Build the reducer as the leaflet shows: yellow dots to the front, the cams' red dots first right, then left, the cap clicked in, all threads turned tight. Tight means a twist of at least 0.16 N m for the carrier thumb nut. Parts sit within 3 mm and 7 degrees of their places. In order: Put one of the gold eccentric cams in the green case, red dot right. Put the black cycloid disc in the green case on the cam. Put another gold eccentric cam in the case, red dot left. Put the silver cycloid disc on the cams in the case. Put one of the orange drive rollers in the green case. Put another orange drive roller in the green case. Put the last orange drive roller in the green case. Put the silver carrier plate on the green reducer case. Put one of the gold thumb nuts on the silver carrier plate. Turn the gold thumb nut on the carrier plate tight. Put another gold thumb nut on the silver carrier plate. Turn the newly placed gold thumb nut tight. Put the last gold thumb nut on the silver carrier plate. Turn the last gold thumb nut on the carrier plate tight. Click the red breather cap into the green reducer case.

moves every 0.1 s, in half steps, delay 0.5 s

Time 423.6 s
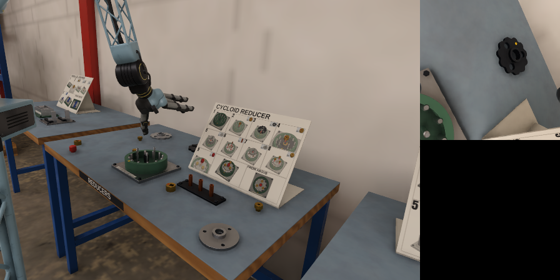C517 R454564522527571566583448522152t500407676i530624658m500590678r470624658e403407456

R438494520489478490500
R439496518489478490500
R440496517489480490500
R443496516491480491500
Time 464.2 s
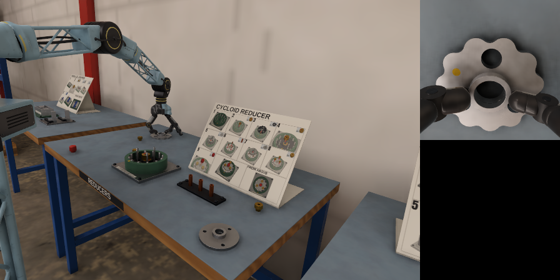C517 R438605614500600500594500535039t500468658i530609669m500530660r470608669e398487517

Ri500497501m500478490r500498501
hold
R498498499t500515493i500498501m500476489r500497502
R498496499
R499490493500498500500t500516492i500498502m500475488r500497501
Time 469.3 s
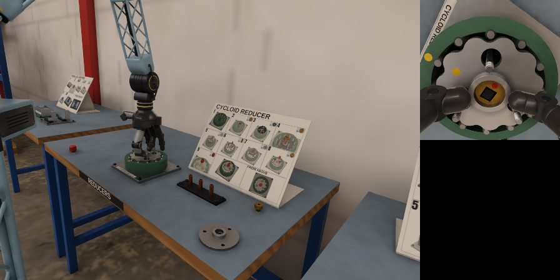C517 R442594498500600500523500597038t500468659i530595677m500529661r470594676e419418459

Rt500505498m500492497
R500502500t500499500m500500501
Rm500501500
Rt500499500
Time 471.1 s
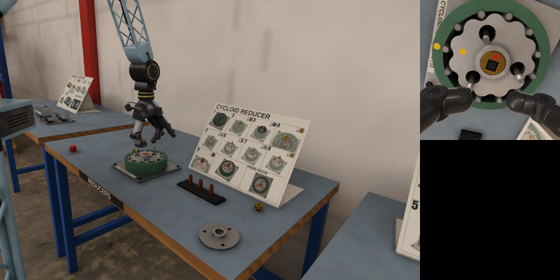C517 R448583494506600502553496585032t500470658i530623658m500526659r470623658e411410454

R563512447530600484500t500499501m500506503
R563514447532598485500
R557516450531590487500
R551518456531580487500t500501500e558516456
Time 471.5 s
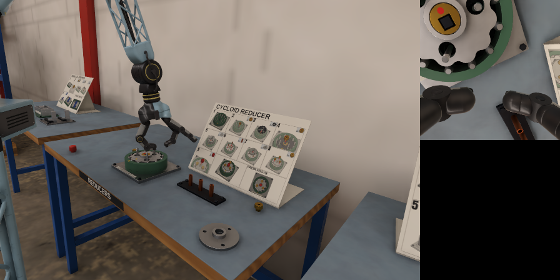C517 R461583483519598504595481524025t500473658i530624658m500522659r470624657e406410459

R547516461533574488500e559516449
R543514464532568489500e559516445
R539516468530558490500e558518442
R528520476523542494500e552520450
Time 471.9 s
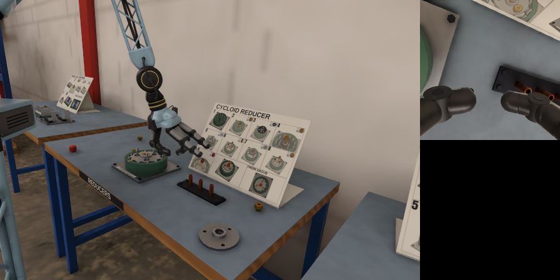C517 R475585472532595506582475448025t500473658i530625657m500522659r470623658e412413457

R517518484515526497500e540520464
R508510493508512497500e522512480
hold
hold
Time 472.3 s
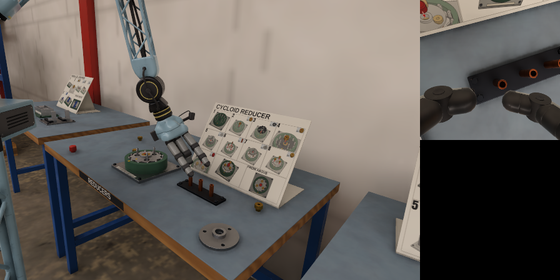C517 R486589464543590506537489408025t500474658i530625657m500523660r470623658e425416447

hold
R502524501
R504544502t500502500m500499500
R504544502t500505500m500495500
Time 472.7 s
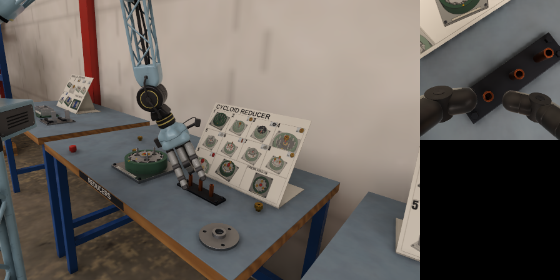C517 R491592460547588507515500401025t500474658i530625657m500523660r470623658e433420440

R500528500
R496512498t500504500m500495500
Rt500503500m500495500
R500502500t500503500m500495500
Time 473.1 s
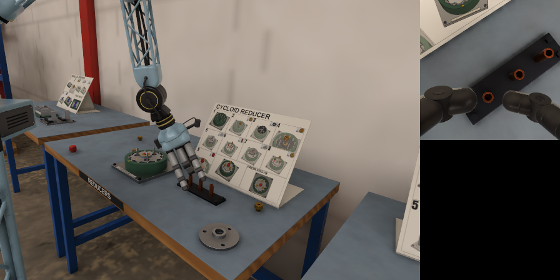C517 R491593460547588507515500401025t500474658i530625657m500523660r470623658e434421440

R500500500t500503500m500495500
Rt500504500m500495500
Rt500500499i500499501m500498499r500501499
R500496500t500502498i500495504m500495497r500498502
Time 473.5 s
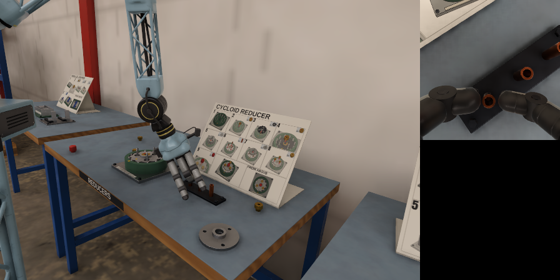C517 R491600460547588507515500401017t500478658i530625657m500519660r470623658e440427441

R499478502t500504496i500493506m500491494r500494505
R496458504500498500500i500492506r500491507
R482446518499492502500t500506498i500492506m500491496r500490507
R465444538499484502500i500492506r500493505
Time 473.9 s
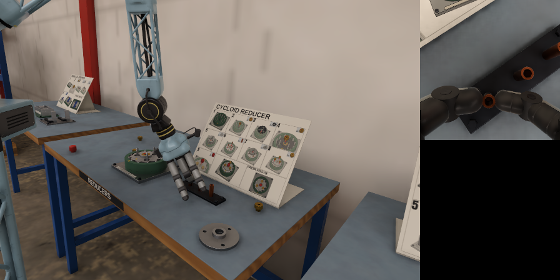C517 R491601460547588507516500401011t500481658i530625657m500515660r470623658e440427441

R446448562499474502500i500492505
R428454580498466504500t500505498i500492505r500501499
R422460588498462504500i500492505m500491495
R421466590501462503500i500492505r500502498
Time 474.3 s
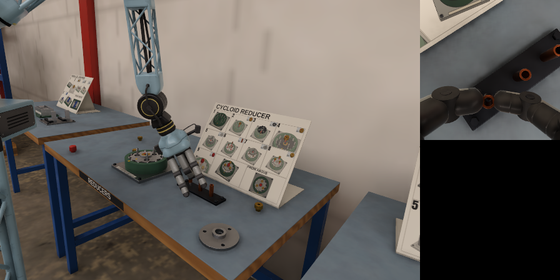C517 R491596461547588508516500401009t500481657i530619662m500513659r470617664e436423440

R420472592502462501500i500492504
R421478590502462501500i500492504
R423484586503464499500i500493504
R433488574503468499500
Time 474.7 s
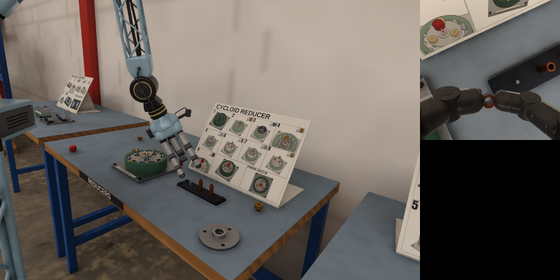C517 R480585473544589515534499406008t500482657i530609668m500513660r470606672e424413442

R452500554503476499500
R469508536503484499500
R487508516
R496502504
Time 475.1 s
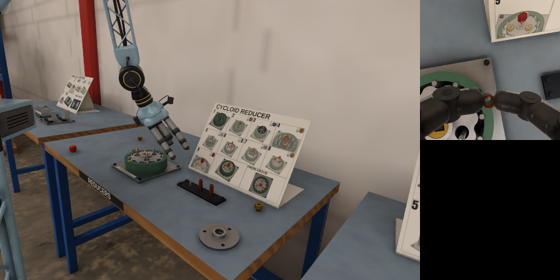C517 R462579492538589527559499419008t500482657i530600673m500513660r470602674e414408445

R500500500
hold
hold
hold
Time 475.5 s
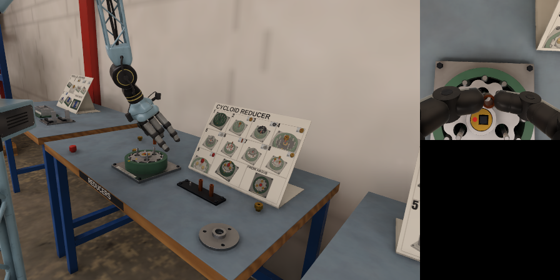C517 R451578505533588534572499431008t500482657i530595676m500513660r470602674e412408448

R500510500499500497500
R501520498496500494500
R500522500
R500516500499500497500
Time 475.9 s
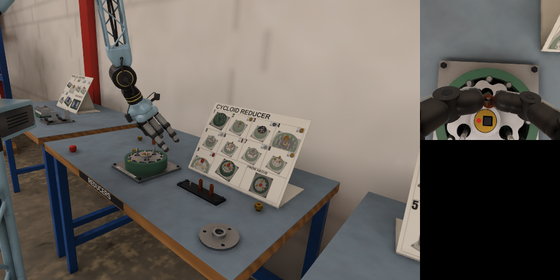C517 R450579505533588535573500432008t500482657i530595676m500513660r470602674e413409448

R501508498
hold
hold
hold
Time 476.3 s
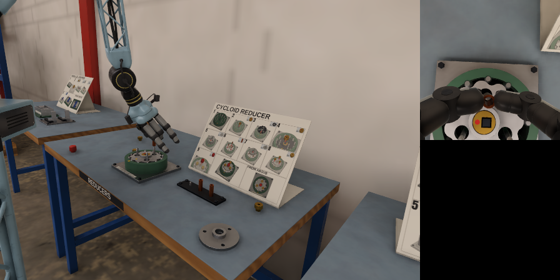C517 R450581505535588534573498432008t500482657i530595676m500513660r470602674e413410451

R500514500
R498526499
R498534499
R500532500
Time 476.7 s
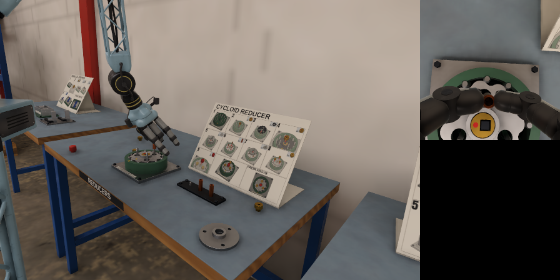C517 R451583505536587534573496432008t500482657i530595676m500513660r470602674e415412453

R500532500
R500532500
R498526499
R498518499
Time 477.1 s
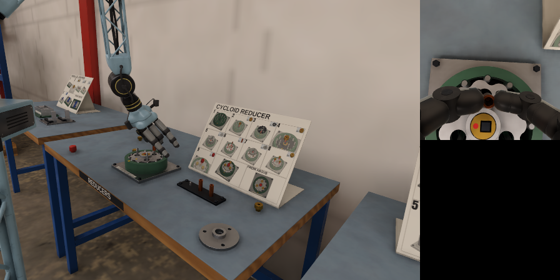C517 R450586505536587533573496432008t500482657i530595676m500513660r470602674e417414454

R500510500
hold
R498500499
hold
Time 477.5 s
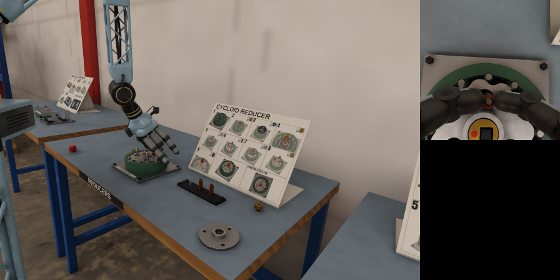C517 R451593505536587533573496432008t500482657i530595676m500513660r470602674e422420458

Rt500503498i500499500m500493496r500503498
R500502500t500501500i500499500m500497499r500502499
Rt500499500i500501500m500501500r500501500
R500502500i500501500
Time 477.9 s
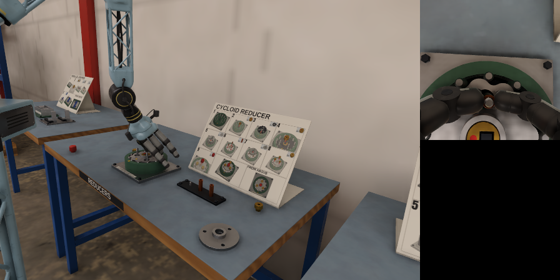C517 R451596505536587533573496432008t500482657i530595676m500513660r470603674e424422459

Rt500499500
Rt500498500m500501499r500499500
R498496499t500496500i500505497m500504499r500504498
R498478499t500495500m500505499r500503498
R500458500t500498500i500507496m500503500r500507496
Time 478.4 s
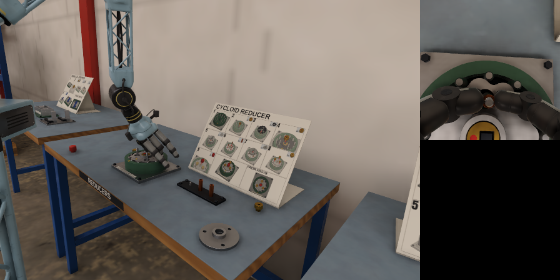C517 R450596505536587533573496432010t500481657i530595676m500514660r470603673e424422459

R503448499t500496501i500515492m500504501r500512492
R507450495500502500500i500516490m500504501r500512491
R523460476499508502500i500516489r500508494
R542472452499516502500i500511491r500505496
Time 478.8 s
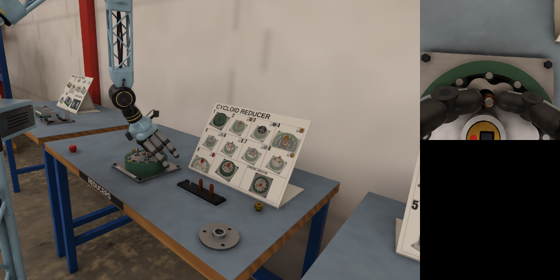C517 R450596505535587534573497432013t500480657i530596676m500516660r470603673e424422459

R562484431499522502500i500512490r500505496
R575494419499526502500i500510492m500501500r500505496
R580502413501528503500i500505496r500505496
R581508411501528503500i500502498r500505496
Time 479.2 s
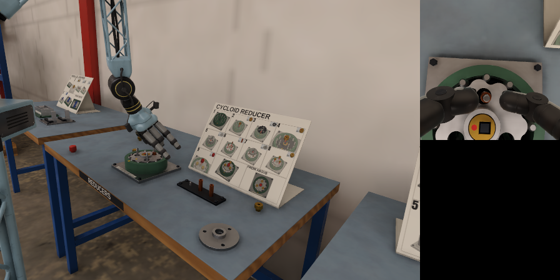C517 R451586505536587533573496431022t500476658i530612667m500521660r470613667e417414454

R581512411500528500500r500505495
R580516413500528500500r500505496
R577518414500528500500i500502498r500504496
R577520414501528498500i500503497r500503497
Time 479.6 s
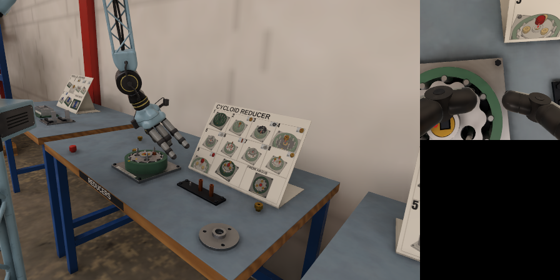C517 R463582491539588527562497421025t500474658i530623659m500523660r470617664e418411445

R571520422501526498500r500505496
R558522433501522498500
R544522453501516498500
R526522471501510498500
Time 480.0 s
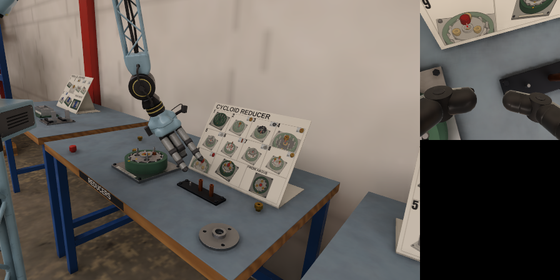C517 R481584472543588520544499410026t500474658i530623659m500524660r470620661e427413436

R512512486
hold
hold
hold
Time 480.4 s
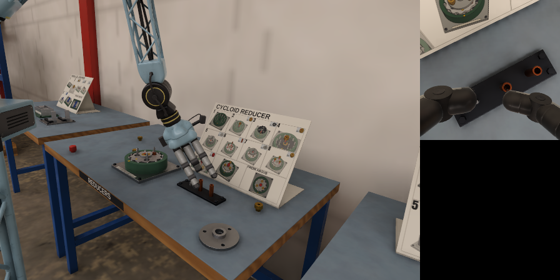C517 R496589455546588512526500404026t500474658i530622659m500524660r470622660e435418429

R501522503
R503542504t500502500i500502498m500498500r500501499
R504544502t500505500m500495500
R500530500m500495500
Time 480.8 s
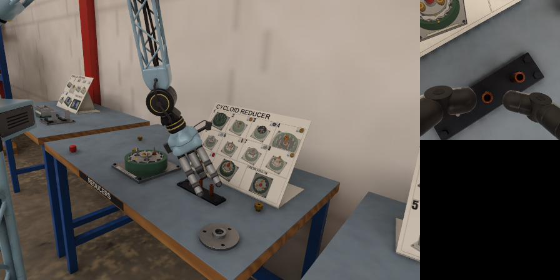C517 R500592451547588511522500402026t500474658i530622659m500524660r470623658e439421427

R498512499t500504500i500503497m500495500
Rt500504500m500495500r500502498
R500500500m500495500
Rt500504500m500495500
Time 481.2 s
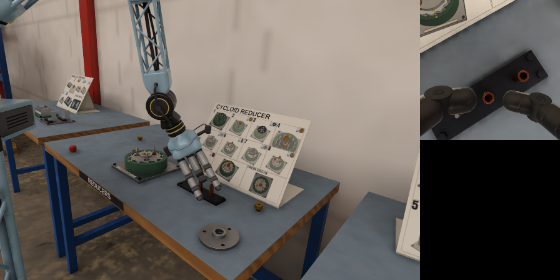C517 R500596452547588510522500402026t500474658i530622659m500523660r470623658e442425428

R499500502t500504500m500495500
Rt500500499m500498499
Rt500502497i500501499m500494496r500499500
Rt500504496i500497503m500491494r500496504
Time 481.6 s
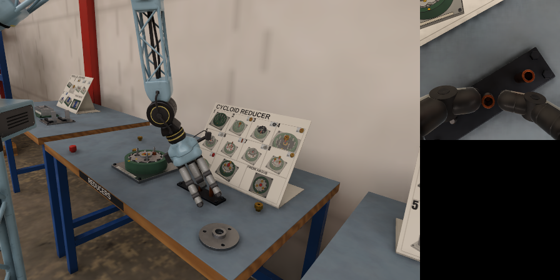C517 R500600452547588511522500402015t500479658i530621660m500518660r470622659e445428428

R500490500i500493505r500492506
R500472500t500506498i500492506m500491496r500493505
R490460506499494502500i500492506r500492506
R472462520496480504500i500492505r500492505
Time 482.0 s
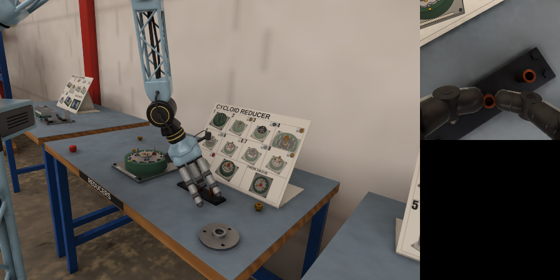C517 R500600452547588511522500402010t500481659i530621660m500515661r470622660e445428428

R451466536494464508500i500493505r500492505
R430468550494448512500i500496502r500496502
R417466557494438512500t500505497i500496502r500495503
R412466559497434510500i500499501r500495503
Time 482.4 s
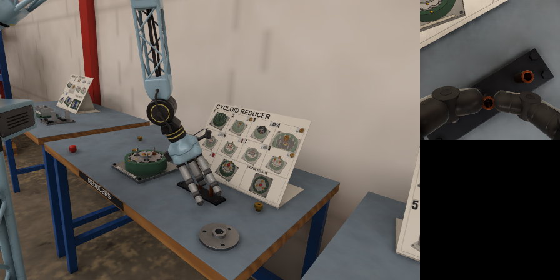C517 R500598452547588511522500402009t500481657i530614666m500513659r470614666e443426427

R410466562500432509500i500496502r500494503
R410468562504432506500
R411470565507430504500i500502499
R409472564510430503500r500497501
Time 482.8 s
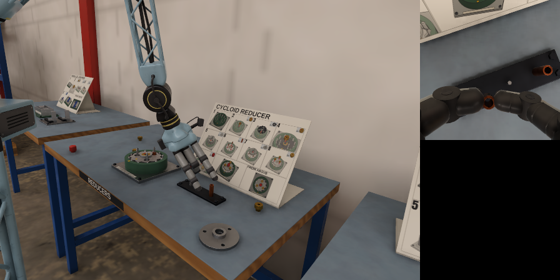C517 R490590459539590518546498411008t500482658i530607671m500514660r470605671e436418426

R416474560513436502500
R423480555514442498500m500490495r500496501
R440488544514454498500
R460500531512468499500
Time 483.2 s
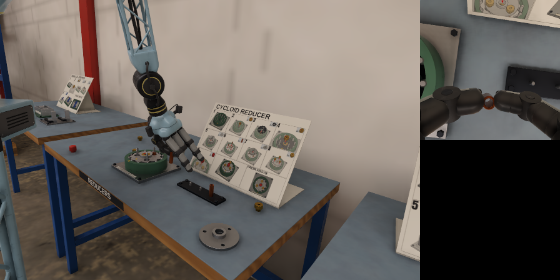C517 R471583472522592531582499443008t500482657i530601675m500514660r470599675e431412416

R478506518508482502500
R490506506504492502500
hold
hold
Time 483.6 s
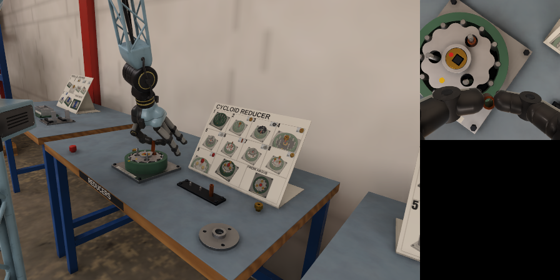C517 R452578485505590543599500488008t500482657i530606672m500514660r470596676e434414403

hold
hold
R496510503498500495500
R497518505495500488500
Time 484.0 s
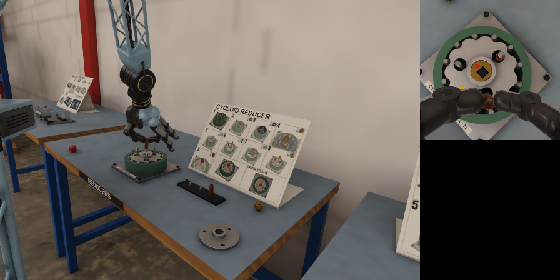C517 R446578489499588548600499504008t500482657i530606672m500513660r470594676e439418398

R497518505
R499514502
R502512496
R502510501499500497500
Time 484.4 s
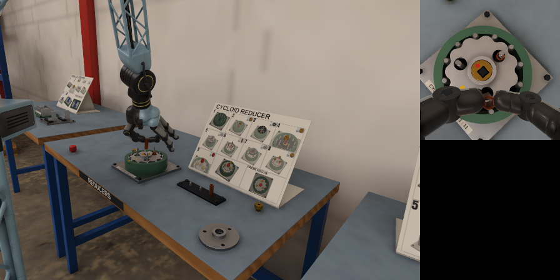C517 R446578489498588548600500504008t500482657i530606672m500513660r470594676e440419397

R499508502
hold
hold
hold
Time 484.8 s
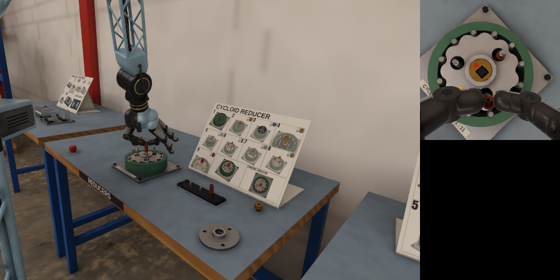C517 R446582490503589546600495504008t500482657i530606672m500513660r470594676e438417407

R500502500t500503499m500493496
Rt500501500m500495498
R500506500497500501500i500503498m500496498r500503499
R501516503495500502500t500501500i500504497r500505498
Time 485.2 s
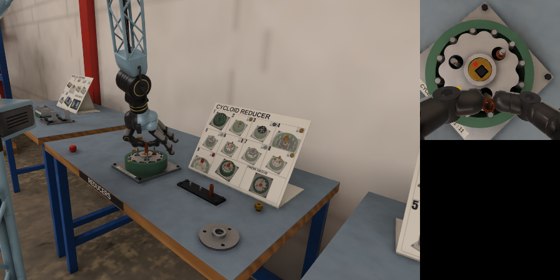C517 R446583490504589546600494504007t500482656i530606672m500513659r470594676e438417409

R500528504493500501500t500502500i500505497r500506498
R499532502r500505498
R498534499
R498534499
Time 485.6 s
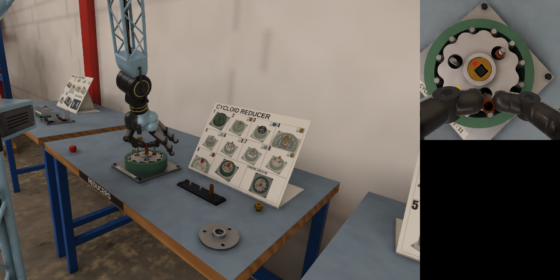C517 R446584490504589546600494504008t500481657i530606672m500513659r470594676e439418410

R500532500
R498524499t500503498i500499501m500495497r500498501
R498514499i500498501m500494497r500496502
Rt500502499m500496498
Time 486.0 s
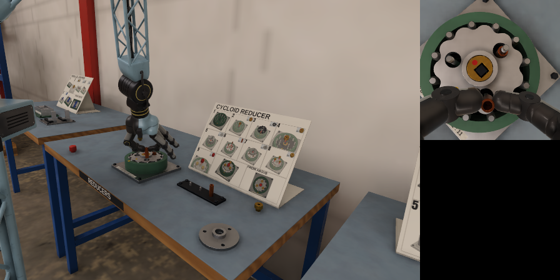C517 R446589490503590543600495504009t500481658i530609670m500513659r470601674e440420416

Ri500500499r500499500
Rm500495498r500501499
Rr500502499
R498502499t500501500i500503498m500498499r500501500
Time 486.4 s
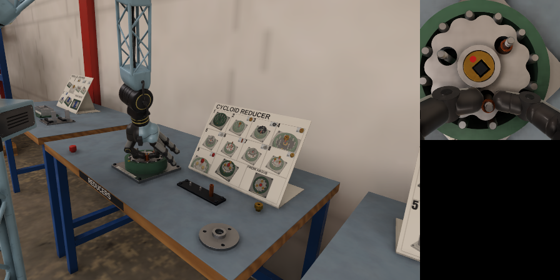C517 R446595490503590543600495504008t500481658i530611668m500513659r470601673e445425420

R498504499t500500499i500501500m500499500r500499501
Rt500499500m500501500
R500504500
Rt500498501m500501500
R500502500t500497501m500502500r500501499
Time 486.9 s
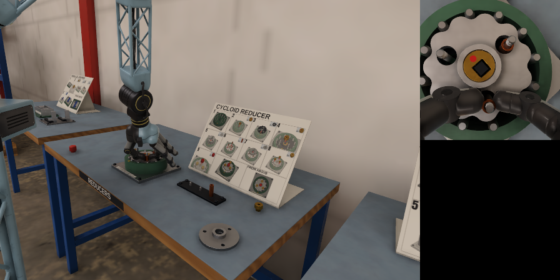C517 R446596490503590542600495504008t500482657i530605672m500513659r470599674e445425420

R500490500t500494501i500501499m500504499r500503498
R500468500t500493502m500505500
R501450498500502500500t500496501i500506496r500508496
R504444497t500495501i500512491m500505501r500514492
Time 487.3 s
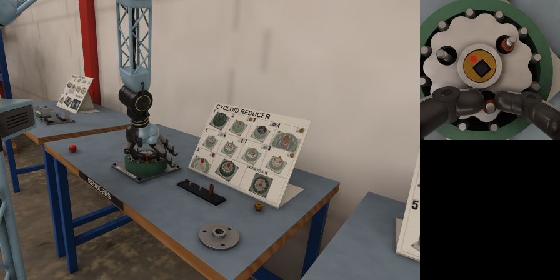C517 R446596490503591542600495504010t500482656i530605672m500515660r470598675e445426421

R518452487499512502500t500498500i500515489r500516490
R546464467496530504500i500513490m500503500r500515489
R569478448493546505500i500509493m500502500r500511491
R587490434492558503500i500505496r500508493
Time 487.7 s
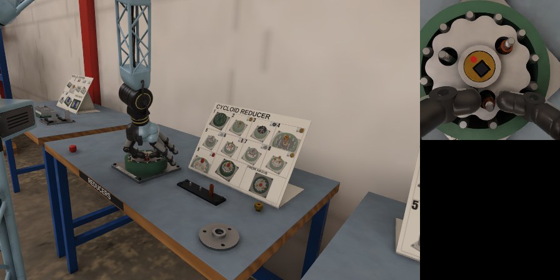C517 R446593490503591542600495504017t500478657i530605672m500518659r470600674e443423419

R595500427493566501500r500505496
R599506424494568499500i500501499
R601510424496568498500
R601512424498568495500
